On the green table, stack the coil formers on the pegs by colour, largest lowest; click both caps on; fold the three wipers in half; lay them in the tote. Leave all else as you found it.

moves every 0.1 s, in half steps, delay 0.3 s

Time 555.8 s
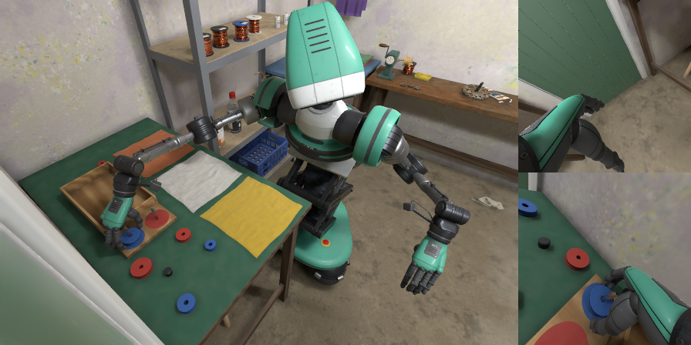C543 R399667357500600500462500408065t515507624i523586625m506587625r490540566l478540559e442637454 L616694343500600501558499581096t515512623i521394624m504394625r487393622l472396602e647673437

R500430500
R500442500e497462495
R500472500e492460506
Re490462515
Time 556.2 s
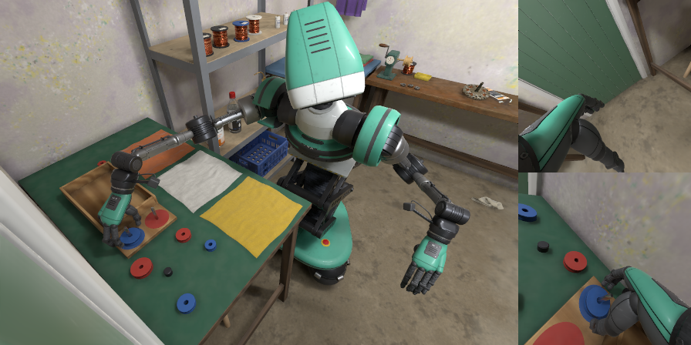C543 R399662357500600500462500408065t515507624i523586625m506587625r490540566l479539560e442635454 L616694343500600501558499581096t515512623i521394624m504394625r487393622l472396602e647673437

R500500500e491464514
Re493464512
Re494464511
Re497462510
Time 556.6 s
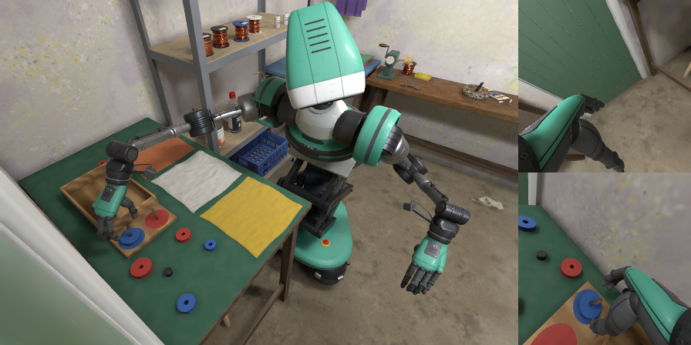C543 R399654357500600500462500408064t515507624i523586625m506586625r490540566l479539560e441627454 L616694343500600501558499581096t515512623i521394624m504394625r487393622l472396602e647673437

Re499462507
Re501462506
R502498501e502464504
Re503464503
